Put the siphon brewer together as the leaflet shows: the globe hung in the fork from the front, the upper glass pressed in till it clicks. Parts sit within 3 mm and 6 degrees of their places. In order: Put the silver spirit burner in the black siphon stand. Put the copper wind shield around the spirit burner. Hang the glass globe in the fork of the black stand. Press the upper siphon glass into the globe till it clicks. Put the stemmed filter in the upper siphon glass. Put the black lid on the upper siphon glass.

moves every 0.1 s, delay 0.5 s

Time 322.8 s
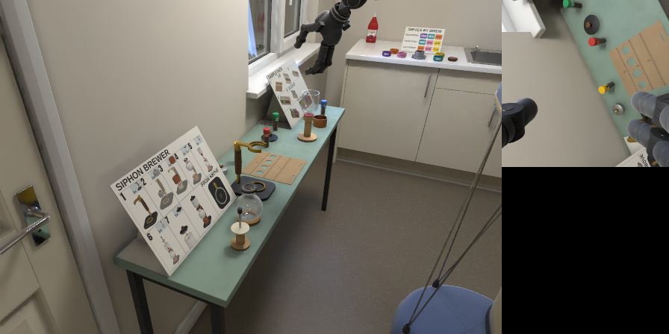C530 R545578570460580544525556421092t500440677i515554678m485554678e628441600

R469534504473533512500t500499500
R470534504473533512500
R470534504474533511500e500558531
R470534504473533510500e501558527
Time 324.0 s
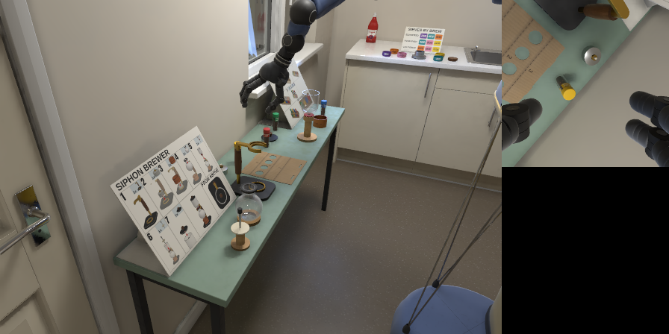C530 R504624577454589503412454488085t500446677i515553678m485553678e623507636

R471535492476524505500
R472537489480519505500e500554483
R473536484483515506500e495548477
R477535483487511506500e496546476
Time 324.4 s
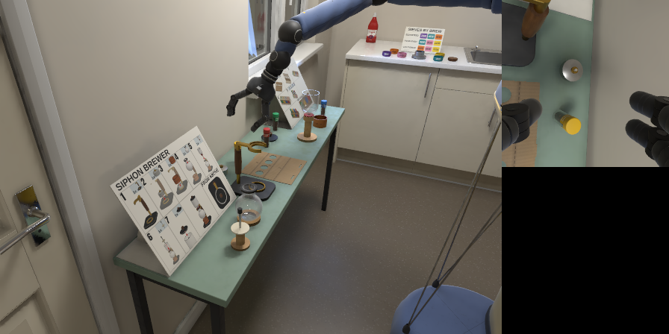C530 R491640579447585492425458551085t500446677i515553678m485553678e625533639

R485529486491507505500e500544480
R492519492495504503500e503536485
R497509496e503522491
hold
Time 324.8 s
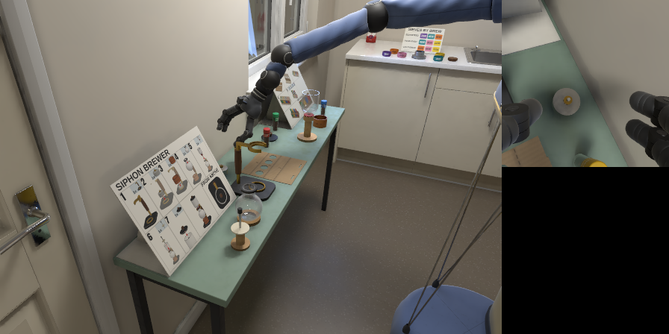C530 R478655576440578484450478584085t500446677i515553678m485553678e624555632

hold
hold
hold
R500498498
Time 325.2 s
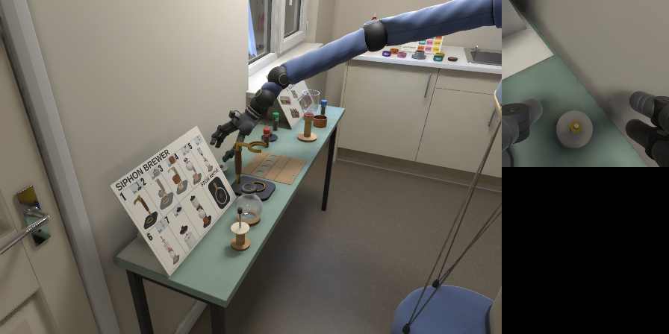C530 R472667572435574481459487590085t500446677i515553678m485553678e625568627

R501497497
R501496497
hold
hold
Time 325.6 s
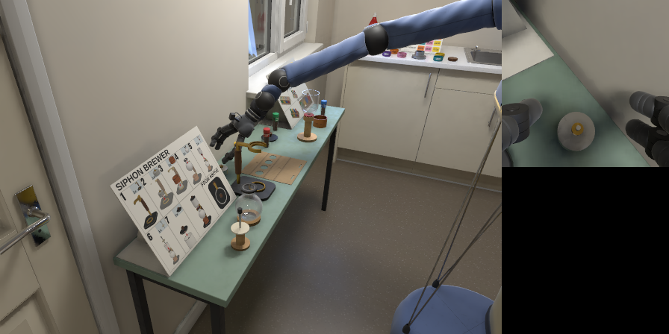C530 R472667572435573481459487590085t500446677i515553678m485553678e625569627

hold
R500506498e502512493
R500514499e503523489
R501522499e504528486
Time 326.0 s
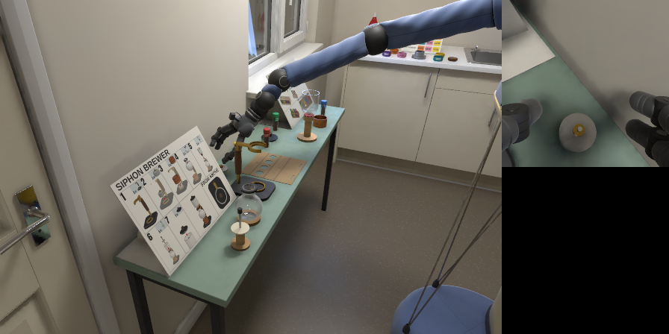C530 R472667571435573481459487590085t500446677i515553678m485553678e625569627

R501522499e504527485
R501514499e502519488
Re500507494
hold
hold
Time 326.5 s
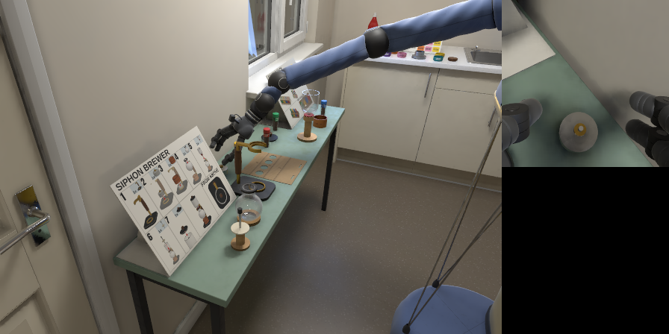C530 R472671571435573481459487590085t500446677i515553678m485553678e627576624

R500509498t500504500i500496500m500496500e500512489
R500519498t500512500i500488500m500488500e502520484
R501522498t500512500i500488500m500488500e501519484
R501515500t500512500i500488500m500488500e499511489
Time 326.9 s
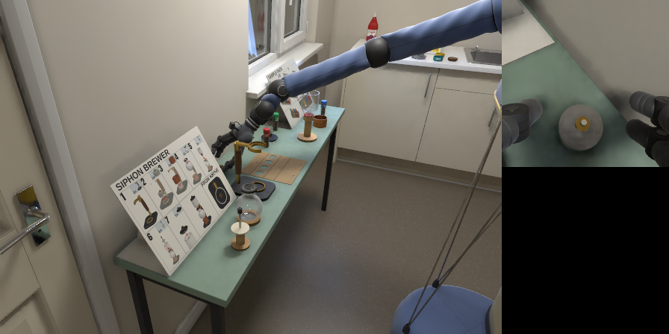C530 R472676571435573481459487590085t500446677i515553678m485553678e628580622

R501507499t500512500i500488500m500488500
Rt500501500i500499500m500499500
R501499499t500505499i500496499m500496499
R501499499t500511497i500492498m500492498
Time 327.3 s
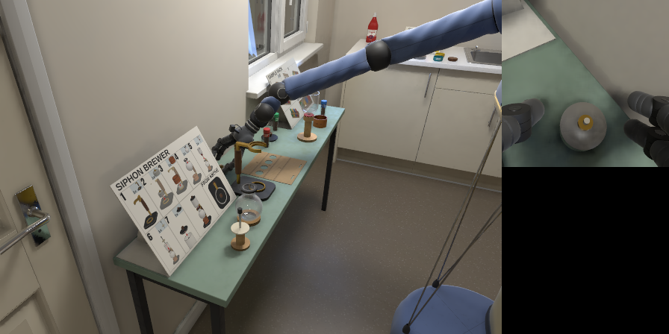C530 R472682571435573481459487590070t500453677i515546678m485546678e628586618

Rt500517496i500487498m500487498
Ri500490498
Ri500493499m500485497
Rt500512497i500496499m500482496
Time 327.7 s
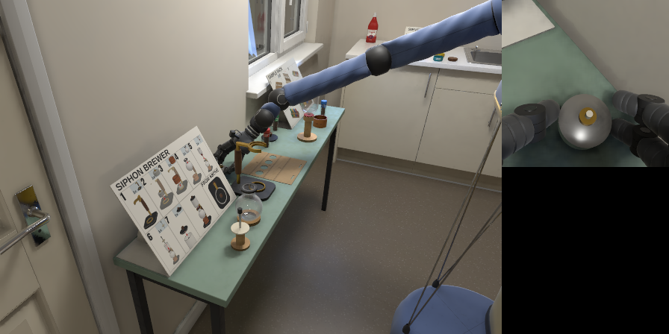C530 R472685571435573481459487590052t500462677i515536678m485537678e629587618

Ri500497500
Rt500512497
hold
Rt500511497m500483497
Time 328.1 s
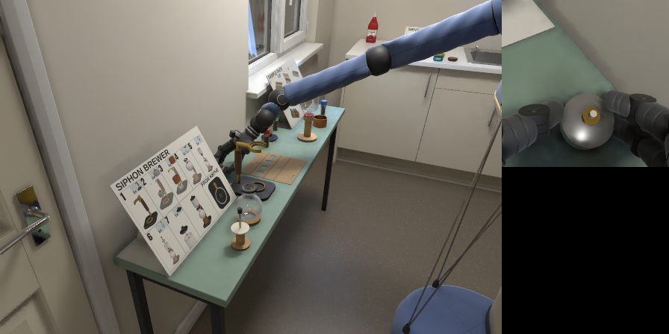C530 R472685571434573481459487590039t500469676i515525676m485537678e629587618

R501499499t500510497i500501500m500485497
R501499500t500509498i500502500m500486497
Rt500508498
Rm500485497
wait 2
R501490499t500510498m500484497
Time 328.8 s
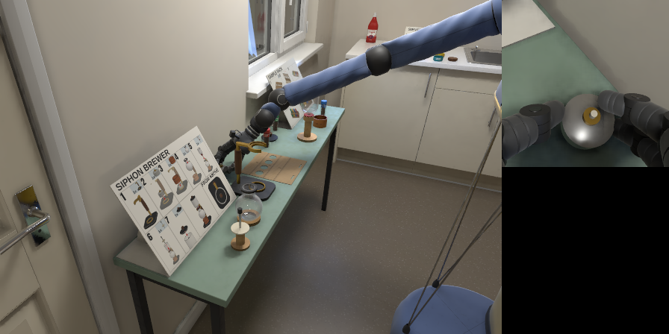C530 R472685571434573481459486590038t500469676i515521676m485536678e629587618

R502480499
R505469500502497499500
R511464500505494498500t500510497m500486497e498478516
R522466498505496498500t500509497m500487497e506480523
R534475493503499498500t500508498i500501501e515490526
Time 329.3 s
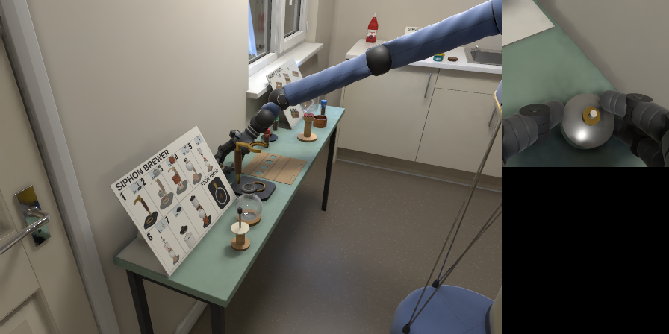C530 R472685571435573481459486590039t500468676i515523676m485536678e629587618

R543487488501502498500m500488497e525510522
R545495482499504499500m500486497e530525515
R544503474499505500500e528528509
R539506467499506502500e523525505
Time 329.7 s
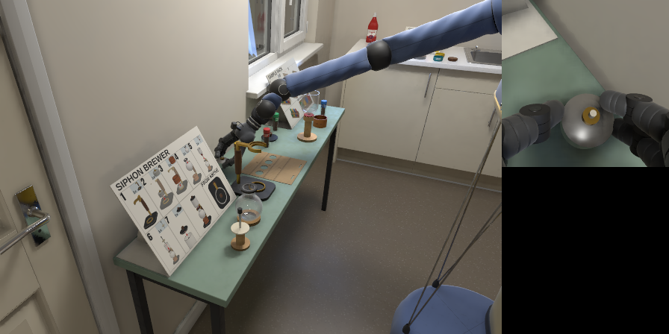C530 R475672572436575481454483587039t500468676i515523676m485536678e631580627

R534507461499507503500t500507498i500501500m500488498e517524498
R532508458498507503500
R528507458498507502500e518539482
R525507461499507501500m500487497e522551472
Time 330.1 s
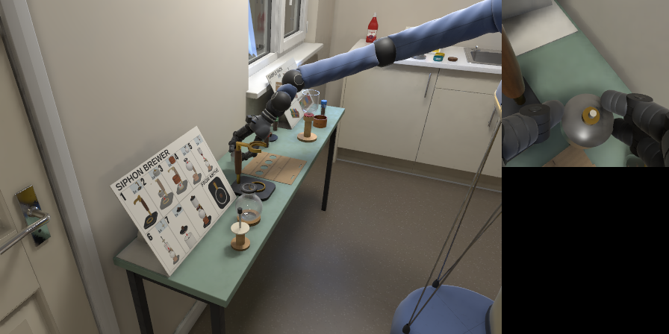C530 R493668566437576485458483589040t500468676i515524677m485536678e643587636

R519505470500506500500e521547472
R513503479500504500500e516534478
R506501489e509517488
R502501496500501501500t500509498i500499500m500486497
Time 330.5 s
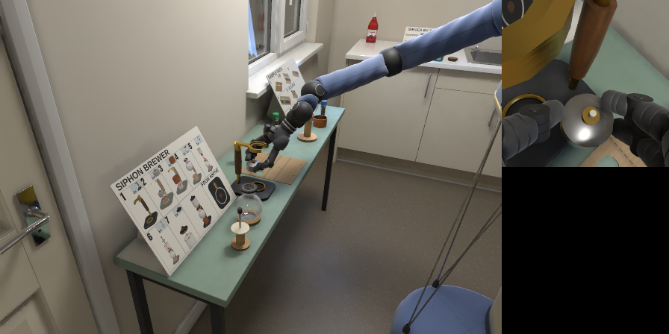C530 R508671550433573490468483593040t500468676i515525677m485536679e651600633

R500499499
hold
hold
hold
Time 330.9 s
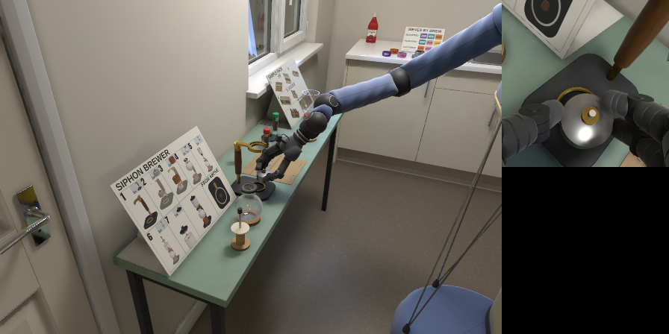C530 R515673540432573494474484595040t500467676i515525677m485535678e658614623

R493501498t500508498i500501500m500488497e499507491
R485503497e498512482
R484506497t500507498e495509483
R488508498t500508498m500487497e494502490
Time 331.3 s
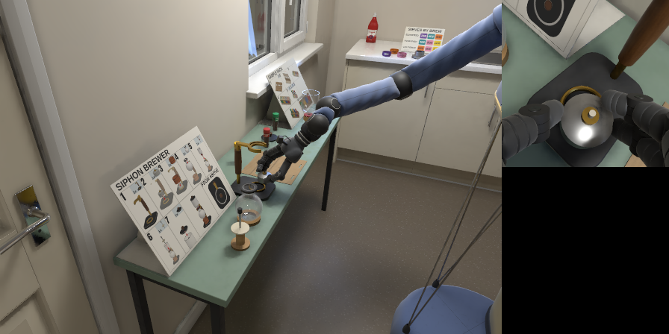C530 R515674539432573494475484596040t500468677i515524677m485535678e658614623

R495510498i500499500e496501496
R499510499t500509498m500486497e499501498
R501510499e500501499
R501508499
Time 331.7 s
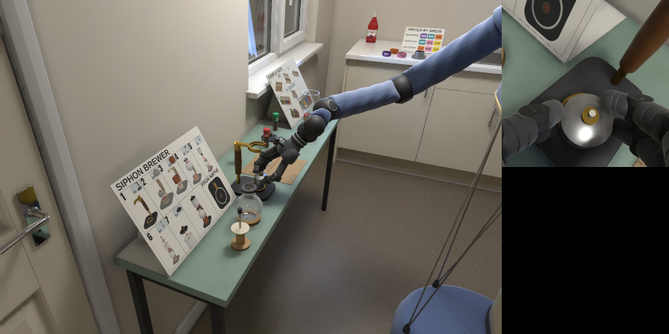C530 R510675539432573494475484596040t500467676i515525677m485535678e657618618

R501504499m500487497
R501502499
Rt500508498i500501500m500488497
Rt500507498
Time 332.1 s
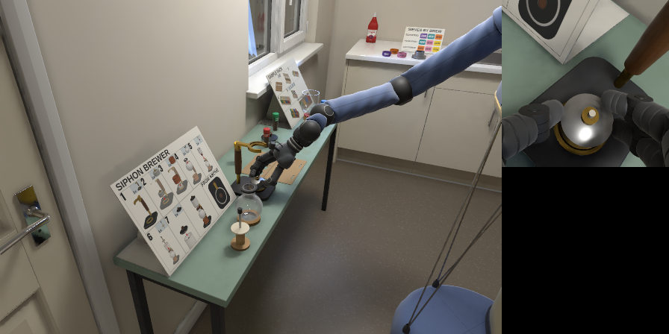C530 R508680538432573494475484596040t500467677i515524677m485535678e656618617

Rt500505499m500491498
Rt500502500m500497500
R501499499t500499500m500501500
Rt500498500i500502500m500502500
R501498499t500497500i500503500m500503500
R506492499t500496500i500505500m500504500
R512485501t500489500i500516501m500511500
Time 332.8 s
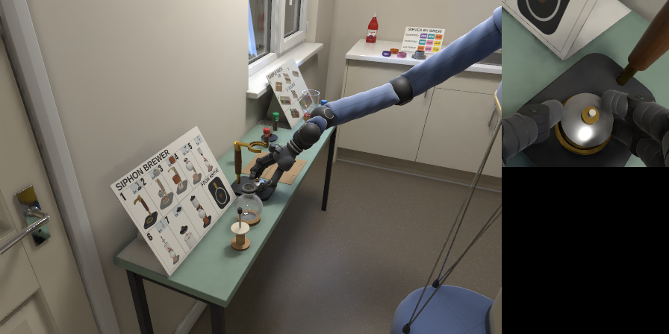C530 R508681538432573494475484596043t500466677i515525677m485537679e657618617

R519481504t500482500i500524501m500518500
R523478508500501500500t500477500i500529501m500523500
R529479517499503500500m500515499e531514509
R533482529498505500500m500506499
R535487536497506500500
R534490539497507500500i500502500e538503522
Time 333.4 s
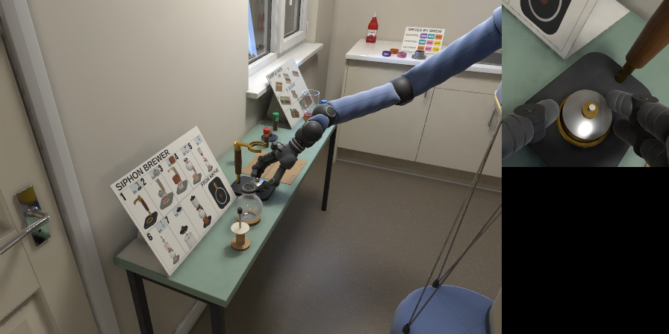C530 R512678539432573494475484596060t500458677i515536677m485545679e660619620

R534494540498508500500e538500524
R533494541498509500500e539498524
R533495541498509501500e541497523
R533496541498509501500e542495523
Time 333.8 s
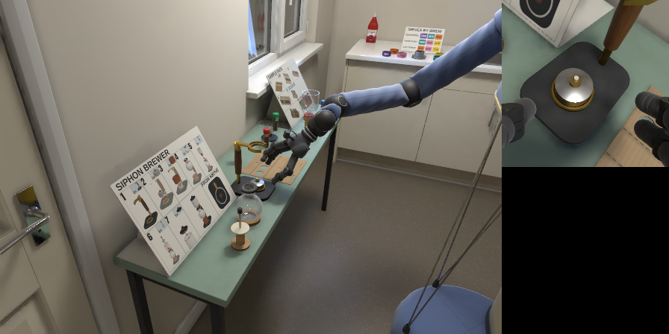C530 R525670549431573496480486597100t500438677i515560678m485562678e676624626

R533498541498509501500e542494523
R533498541498509502500e543491523
R533499541498509502500e544489523
R533497542498510502500e543487522
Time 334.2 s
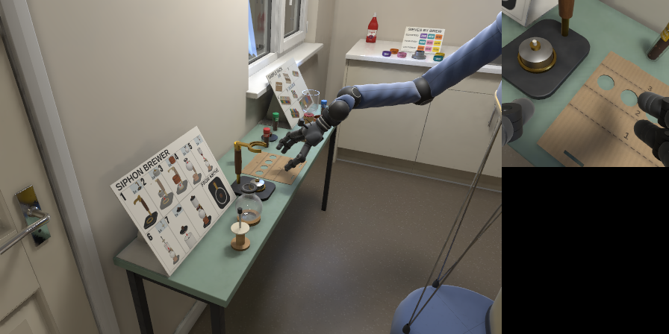C530 R539667567431572501492490599101t500438677i515561678m485561678e693623636

R532498541498510503500e542485520
R532499541499509503500e542484519
R531499542499509503500e541482518
R531499543499510503500e539481517
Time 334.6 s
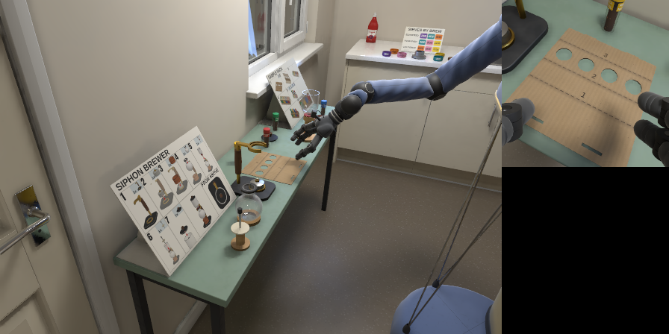C530 R553666585430571508505494600101t500438677i515561678m485561678e711620646

R530499543500510503500e538479516
R529498543500509503500e536479514
R529497543500509503500e534478513
R529496543501510503500e532477513
